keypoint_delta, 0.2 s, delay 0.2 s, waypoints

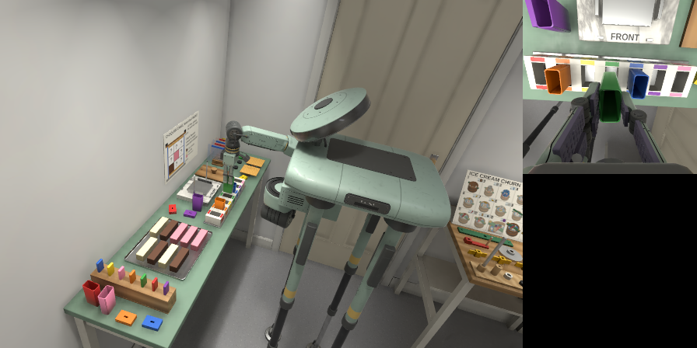R -40 792 1198, 0 100 0, 21 0 98, 25. Base. Camera 947, 8 53 85, 99 -14 0

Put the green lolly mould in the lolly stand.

R500514504499500504501500494 B499500500
